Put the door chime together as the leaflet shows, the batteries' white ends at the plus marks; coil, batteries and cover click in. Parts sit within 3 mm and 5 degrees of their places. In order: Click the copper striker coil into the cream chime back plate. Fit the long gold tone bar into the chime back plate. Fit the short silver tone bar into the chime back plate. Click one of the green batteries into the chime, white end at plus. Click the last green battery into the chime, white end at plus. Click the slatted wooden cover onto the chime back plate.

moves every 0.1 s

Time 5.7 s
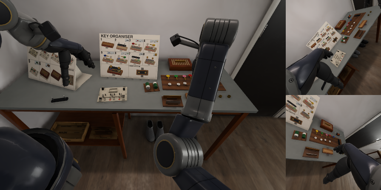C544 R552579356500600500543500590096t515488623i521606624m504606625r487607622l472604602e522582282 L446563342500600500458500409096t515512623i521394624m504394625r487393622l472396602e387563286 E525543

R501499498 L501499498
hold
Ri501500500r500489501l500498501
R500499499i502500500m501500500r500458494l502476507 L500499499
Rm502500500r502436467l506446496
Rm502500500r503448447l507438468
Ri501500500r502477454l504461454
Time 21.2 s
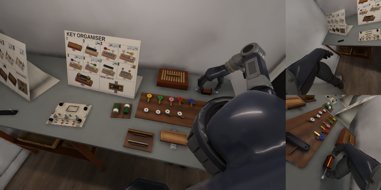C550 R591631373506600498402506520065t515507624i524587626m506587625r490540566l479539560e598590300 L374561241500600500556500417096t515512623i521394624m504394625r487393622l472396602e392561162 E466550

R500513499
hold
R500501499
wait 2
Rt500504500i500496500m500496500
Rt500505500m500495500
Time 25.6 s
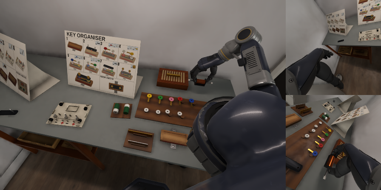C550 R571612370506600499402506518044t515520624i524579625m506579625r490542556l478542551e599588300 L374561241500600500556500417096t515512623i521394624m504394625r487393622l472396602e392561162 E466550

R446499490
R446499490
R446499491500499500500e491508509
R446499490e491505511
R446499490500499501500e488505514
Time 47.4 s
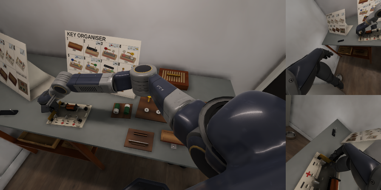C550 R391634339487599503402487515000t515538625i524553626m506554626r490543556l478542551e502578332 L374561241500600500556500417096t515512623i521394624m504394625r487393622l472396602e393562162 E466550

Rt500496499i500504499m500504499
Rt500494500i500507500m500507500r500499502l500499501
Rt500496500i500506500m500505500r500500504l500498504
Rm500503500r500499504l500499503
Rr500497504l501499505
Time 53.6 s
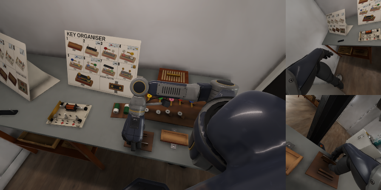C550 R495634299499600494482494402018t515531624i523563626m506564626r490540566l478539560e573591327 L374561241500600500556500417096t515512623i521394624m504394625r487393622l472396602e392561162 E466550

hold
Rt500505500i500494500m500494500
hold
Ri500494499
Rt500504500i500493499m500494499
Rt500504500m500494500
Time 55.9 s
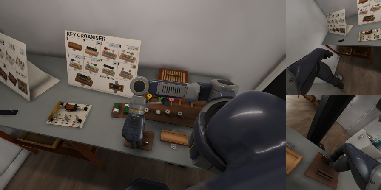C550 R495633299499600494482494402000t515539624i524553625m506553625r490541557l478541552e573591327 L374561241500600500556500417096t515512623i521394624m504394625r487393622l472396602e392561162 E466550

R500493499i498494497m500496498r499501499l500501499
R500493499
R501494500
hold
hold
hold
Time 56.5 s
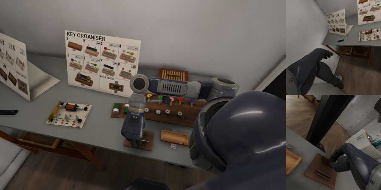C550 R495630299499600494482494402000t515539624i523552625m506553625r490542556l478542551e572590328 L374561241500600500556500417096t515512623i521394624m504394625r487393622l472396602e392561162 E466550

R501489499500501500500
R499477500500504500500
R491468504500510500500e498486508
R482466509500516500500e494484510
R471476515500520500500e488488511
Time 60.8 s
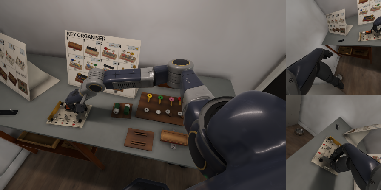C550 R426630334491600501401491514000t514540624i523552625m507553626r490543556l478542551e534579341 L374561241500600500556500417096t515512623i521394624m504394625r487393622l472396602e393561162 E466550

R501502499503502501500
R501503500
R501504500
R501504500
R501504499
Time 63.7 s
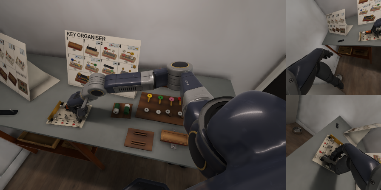C550 R426633334491600503402490515012t515533624i523561625m506561625r490540566l478539559e534581341 L374561241500600500556500417096t515512623i521394624m504394625r487393622l472396602e393561162 E466550

hold
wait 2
Lm500501500
Li498500500m500515500r500508501l500501501
Li496500500m500547485r500538496l502520507
Li495500500m501556465r502563471l505552499
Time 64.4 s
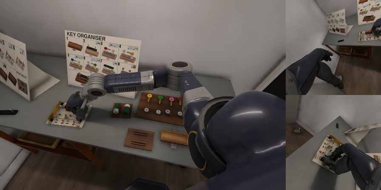C550 R426633334491600503402490515012t515533624i523561625m506561625r490540566l478539560e534581341 L374561241500600500556500417087t515512623i518395624m504426619r487417621l473407607e393561162 E466550

Lm502543453r502555450l507563472
Li498500500m502519463r502528451l505543452
Lr501506472
Ll500500481
Lr500499497
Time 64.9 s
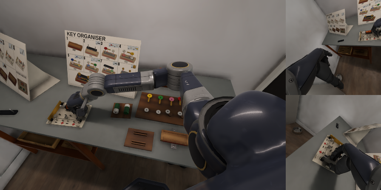C550 R426633334491600503402490515012t515533624i523561625m506561625r490540566l478539560e534581341 L374561241500600500556500417072t515512623i516395624m506457575r490461568l478461561e393561162 E466550

R502493500 L507502505500504500500t500492501i500508501r500499498l501500498
R502481500e501489503 L516508515500510500500t500488501i500511501
R508470502e506481505 L525514526500515500500t500487501i500512501
R519461506 L532518534500520500500t500487500i500513500
R532464510500500499500 L537520538500523500500t500487500i500514500e483511527
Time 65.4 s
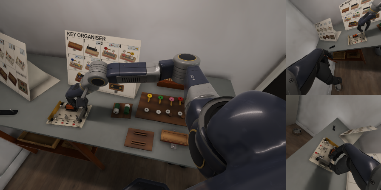C550 R432619336491600503402490515012t515533624i523561625m506561625r490540566l478539560e538574343 L386568254500600500532500405047t515496624i516412625m506457575r490460566l479461560e388565168 E466550

R545477513499500499500 L539520539500524500500t500487500i500513500e483511529
R553486516499500499500 L538521538501524500500t500487500i500513500e485510533
R555490517499500498500 L538521538501524500500t500489500i500507500e485512536
R554492516 L537521538501524500500t500492500i500505500e487509541
R554493516499500498500 L536521539500524500500t500499500i500503500e488508545
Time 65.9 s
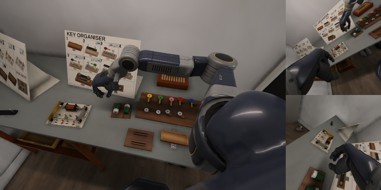C550 R460612345493600502401493516012t515533624i523561625m506561625r490540566l478539560e564571338 L406580276500600499485499401023t515479624i516426625m506457575r490460566l479461560e379571187 E466550

R554493517 L536521539501524500500t500498500i499503500e491509546
R555493517500500498500 L537521538501524500500t500493499i500508499m500500499r500500499l500500499e494510547
R555492516500500498500 L536520538501523500500t500498500i500501500r500501500e498509550
R554492516499500498500 L536521538501523500500t501493499i501508499r500500499e502508552
R553492516 L536521538501524500500t500503500i500497500m500500501r500500501e505507551
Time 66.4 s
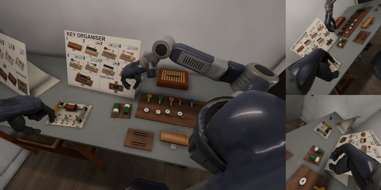C550 R490608354496600502401495516012t515533624i523561625m506561625r490540566l478539560e587572324 L426592298500600499442499418015t515475624i516432625m506457574r490460566l479461559e376575215 E466550

R553492517499500498500 L535521539501524500500e510506553
R554492517 L535521539501524500500i499495501e515507553
R554493516500500498500 L535521538501524500500e519506552
R553492516 L535521538501523500500e524505552
R552492515499500498500 L536521538500523499500e529503551
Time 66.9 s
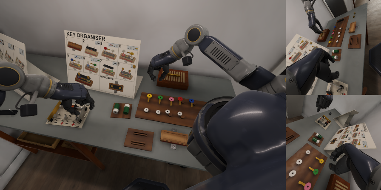C550 R520603364498600501401498516012t515533624i523561625m506561625r490540566l478539560e599572309 L446604320500600499411499453021t515478624i515428626m506457575r490460567l479461559e385577244 E466550

R546493513 L536521538501524499500e535501551
R536494511 L535521538501524500500e541499549
R524496507 L533522536501523500500e546496547
L531523534501522500500
R501498499500500499500 L523524525501519500500
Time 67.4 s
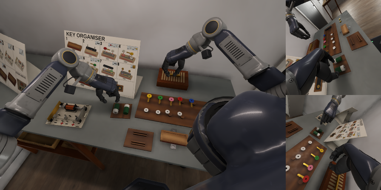C550 R534602368499600500401499516012t515533624i523561625m506561625r490540566l478539560e601571305 L465618340500600499400500497021t515478624i515428626m506457575r490460567l479461559e409576271 E466550

L511523511501513500500
R499499498 L503517502501507500500
hold
hold
L499499499501500500500
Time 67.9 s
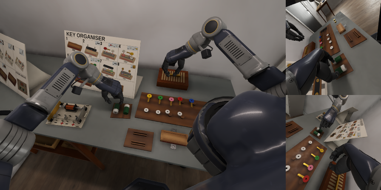C550 R534602368499600500401499516012t515533624i523561625m506561625r490540566l478539560e601571305 L467624342500600500400500506021t515478624i515428626m506457575r490460567l479461559e418577275 E466550

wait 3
R499499498
R498499497 L500499497
hold
L499499498
hold
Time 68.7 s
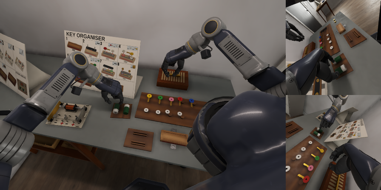C550 R534602368499600500401499516012t515533624i523561625m506561625r490540566l478539560e601571305 L467624342500600500400500506021t515478624i515428626m506457575r490460567l479461559e417577275 E466550

hold
L498507499
L496516499
R499499499 L497520499
L499520499
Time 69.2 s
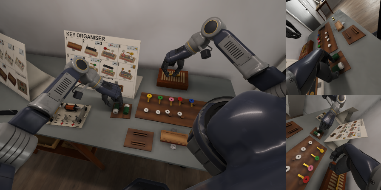C550 R533602368499600500401499516012t515533624i523561625m506561625r490540566l478539560e601571305 L465631342500600500400500506021t515478624i515428626m506457575r490460567l479461559e418580274 E466550

L500517498
L500511498
L500505498
hold
hold
Lt500496501i500505500
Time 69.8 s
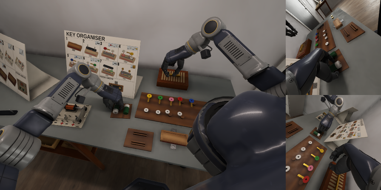C550 R533602368499600500401499516012t515533624i523561625m506561625r490540566l478539560e601571305 L466635342500600500400500506021t515478624i515428626m506457575r490460567l479461559e419583274 E466550

Li500506500
Lt500495500i500506499
Lt500494500i500507500
L500500499t500494500i500506500
Li500499500
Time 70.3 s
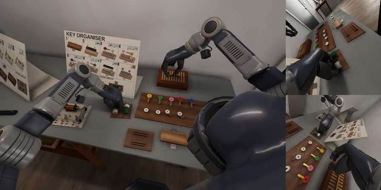C550 R533602368499600500401499516012t515533624i523561625m506561625r490540566l478539560e601571305 L466635342500600500400500506012t515472625i515435626m506457575r490460567l479461559e419583274 E466550

Lt500494498i501507498m500500499r500500499
Lt501481493i503520492m500500497r500500497l500499498
Lt503469487i506532486l501500497
Lt504467485i507534484m500500497r500500497l501499497
Lm500500497r500500497l501499498
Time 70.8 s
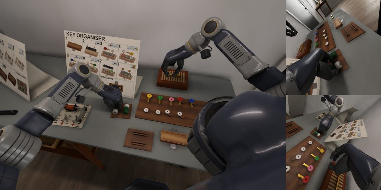C550 R533602368499600500401499516012t515533624i523561625m506561625r490540566l478539560e601571305 L466635342500600500400500506009t515470624i515436625m506457571r490460563l479461556e419583274 E466550

Lm500500497r500500497l501500498
Lm500500497r500500497l500500498
Lm500500497r500500497l500500498
hold
Lm500500497r500499497l500499498
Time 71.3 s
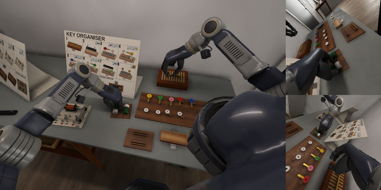C550 R533602368499600500401499516012t515533624i523561625m506561625r490540566l478539560e601571305 L466635342500600500400500506009t515470624i515436625m507457567r490460559l479460553e419583274 E466550

hold
Lm500500497l500499498
L499497498
L499488498500498499500m500499498r500499499l500499499e495494500
L498477499500496499500e491489499
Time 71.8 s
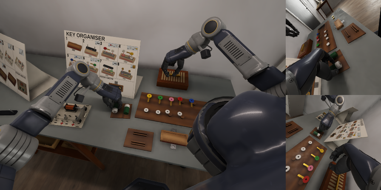C550 R533602368499600500401499516012t515533624i523561625m506561625r490540566l478539560e601571305 L465632342500600500400500504009t515470624i515436625m507456563r490459557l478458551e418582274 E466550

L493466497500491500500
L484460495500486500500t503468486m500499499r499499499
L473467493500481500500
L465479492500477500500
L460490492500475500500e467501472
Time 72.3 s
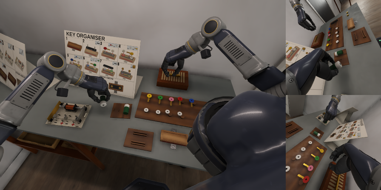C550 R533602368499600500401499516012t515533624i523561625m506561625r490540566l478539560e601571305 L452616340500600500405500470009t515470624i515436625m507455562r490458556l478458551e403578265 E466550

L459496492500475499500e470503470
L459499491500476499500e474504470
L459500490499476500500
L458500491500476501500
L458500491500476500500
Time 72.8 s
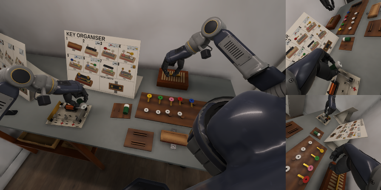C550 R534602368499600500401499516012t515533624i523561625m506561625r490540566l478539560e601571305 L429616335500600500429500430009t515470624i515436625m507455562r490458556l478458551e389580248 E466550

L458499491500476500500e485501472
L458499491500476500500e486497474
L458500491500476500500
L460502491500476500500
L466511492500477501500
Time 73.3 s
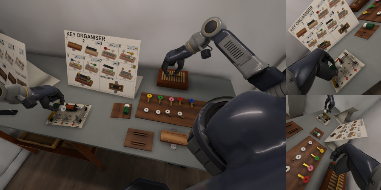C550 R534602368499600500401499516012t515533624i523561625m506561625r490540566l478539560e601571305 L406617331501600500469500405009t515470624i515436625m507455562r490458556l478458551e382581233 E466550

L473520494500479501500
L485523496500485500500e500508491
L495520498500492500500
L499511499
L500503499
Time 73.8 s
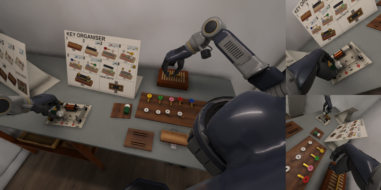C550 R534602368499600500401499516012t515533624i523561625m506561625r490540566l478539560e601571305 L400627330501600500487500401010t515470624i515436625m507455562r490458556l478458551e382585228 E466550

hold
L501499499500499500500
hold
hold
hold
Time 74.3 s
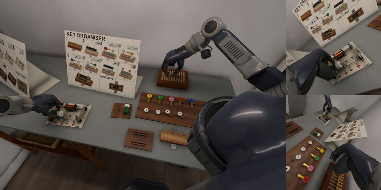C550 R534602368499600500401499516012t515533624i523561625m506561625r490540566l478539560e601571305 L400627330500600500488500401010t515470624i515436625m507455562r490458556l478458551e382585228 E466550

hold
hold
hold
hold
hold
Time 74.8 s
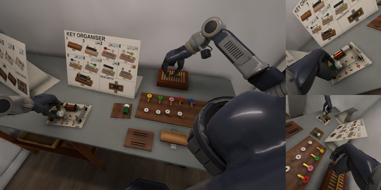C550 R534602368499600500401499516012t515533624i523561625m506561625r490540566l478539560e601571305 L400627330500600500488500401010t515470624i515436625m507455562r490458556l478458551e382585228 E466550

hold
hold
hold
hold
hold
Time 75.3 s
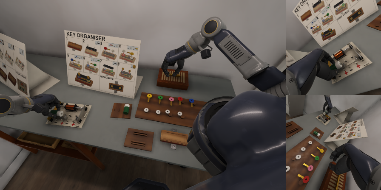C550 R534602368499600500401499516012t515533624i523561625m506561625r490540566l478539560e601571305 L400627330500600500488500401010t515470624i515436625m507455562r490458556l478458551e382585228 E466550

hold
hold
hold
hold
hold
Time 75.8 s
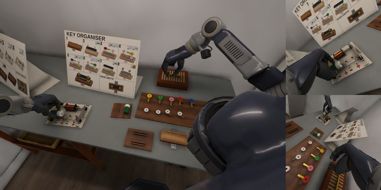C550 R534602368499600500401499516012t515533624i523561625m506561625r490540566l478539560e601571305 L400627330500600500488500401010t515470624i515436625m507455562r490458556l478458551e382585228 E466550

hold
hold
hold
hold
hold
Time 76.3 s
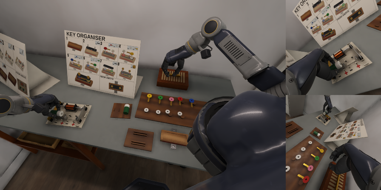C550 R534602368499600500401499516012t515533624i523561625m506561625r490540566l478539560e601571305 L400627330500600500488500401010t515470624i515436625m507455562r490458556l478458551e382585228 E466550

hold
L500505499500500502500
L500510499501499503500
L500511499
L500511499
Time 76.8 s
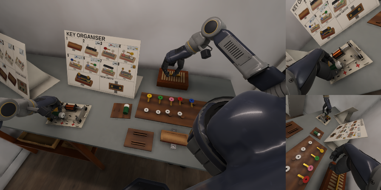C550 R534602368499600500401499516012t515533624i523561625m506561625r490540566l478539560e601571305 L400631330498600501489500401010t516470624i515436625m507455562r490458556l478458551e382587228 E466550

L499512499
L498512498
L499509498
hold
L499504499
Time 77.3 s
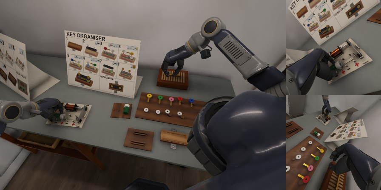C550 R533602368499600500401499516012t515533624i523561625m506561625r490540566l478539560e601571306 L400634331498600501489501401010t515470624i515437625m507455562r490458556l478458551e383589228 E466550

hold
hold
hold
hold
hold
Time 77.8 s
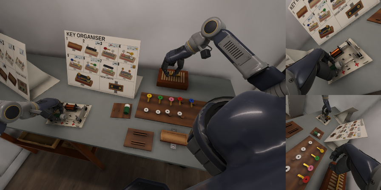C550 R533602368499600500401499516012t515533624i523561625m506561625r490540566l478539560e601571306 L400634331498600501489501401010t515470624i515437625m507455562r490458556l478458551e383589228 E466550

L499505499
L499508499
L499510499
L499512499
hold
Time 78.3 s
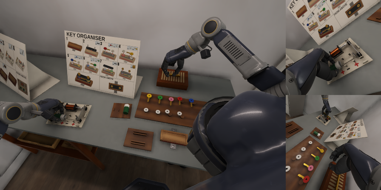C550 R533602368499600500401499516012t515533624i523561625m506561625r490540566l478539560e601571306 L400635331498600502489501401010t515471624i515437625m507455562r490458556l478458551e383590228 E466550

hold
L499505498
L499501498e498495501
L499497498e498494501
L499493498
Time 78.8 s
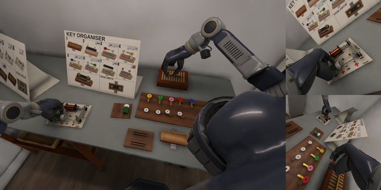C550 R533602368500600500401500516012t515533624i523561625m506561625r490540566l478539560e601571306 L400635330498600500489500401010t515471624i515437625m507455562r490458556l478458551e383588228 E466550

L500493498
hold
L500497499
hold
hold
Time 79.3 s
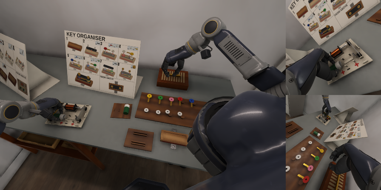C550 R534602368499600500401499516012t515533624i523561625m506561625r490540566l478539560e601571305 L400634330498600500489500401010t515471624i515437625m507455562r490458556l478458551e383588228 E466550

hold
L500501499t502476491i504523491
L500504499t500493498i501507498
Lt500501500i500499500
Lt500502500i500498500
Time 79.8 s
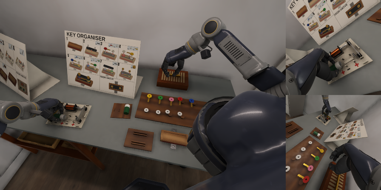C550 R534602368499600500401499516012t515533624i523561625m506561625r490540566l478539560e601571306 L400634330498600501489501401013t515473624i515436625m507455562r490458556l478458551e383589228 E466550

Lt500503500i500497500
Lt500503500i500496500
Lt500503500
L500498498i500499500
L500485498500498500500i500499500m500501505r500500503l501502502
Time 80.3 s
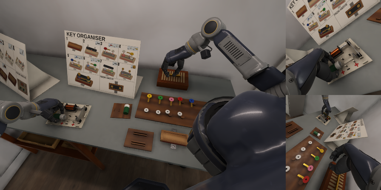C550 R534602368499600500401499516012t515533624i523561625m506561625r490540566l478539560e601571305 L400634330498600500490500401019t515477624i515432625m507455562r490458556l478458551e383589228 E466550

L502471499500496500500m500502507r500501504l500501503
L510461500499491499500m500501508r500500505l501502506e495479510
L519458502499485499500m500500506r500500504l500501504e496475516
L532465504499480499500t500499500i500499500m500500505r500500504
L541474505498476498500m500500502l500500502
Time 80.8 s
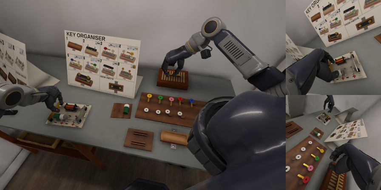C550 R534602368500600500401499516012t515533624i523561625m506561625r490540566l478539560e601571306 L411614332500600499516499401018t515477624i515430625m507457573r490458563l478461557e381578235 E466550

L546480506498474498500m499500502r500500502
L547484506498474498500r500500502l501500502e521483546
L547488505498474498500e526485546
L546493505498475498500m500500501r500501501e533489546
L547497505499475498500l500500501e539493544
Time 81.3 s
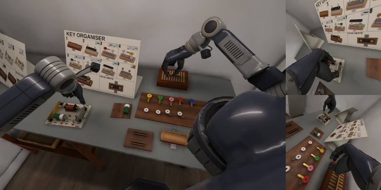C550 R534602368500600500401499516012t515533624i523561625m506561625r490540566l478539560e601571305 L437607335505600496561494421018t515476624i515430625m506457574r490459565l479461559e394570259 E466550

L547500505499474498500r500501501e544496541
L546505505498474498500e548499537
L546509505498475498500e551502532
L547512505499475498500e554504527
L546515505499475498500
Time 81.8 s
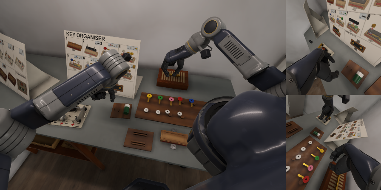C550 R533602368500600500401499516012t515533624i523561625m506561625r490540566l478539560e601571305 L464612339511599497591489460018t515476624i515430625m506457574r490460566l478461560e421570278 E466550

L544517504499475498500
L539519503499477498500
L524520502499482499500
L509519500499488499500
L501511499500495499500
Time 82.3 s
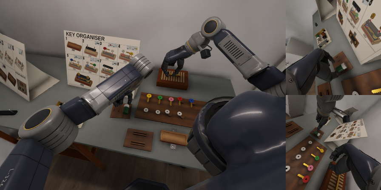C550 R533602368499600500401499516012t515533624i523561625m506561625r490540566l478539560e601571305 L478623341514599499599486493018t515476624i515430625m506457574r490460566l478461560e444574283 E466550

hold
hold
hold
hold
hold
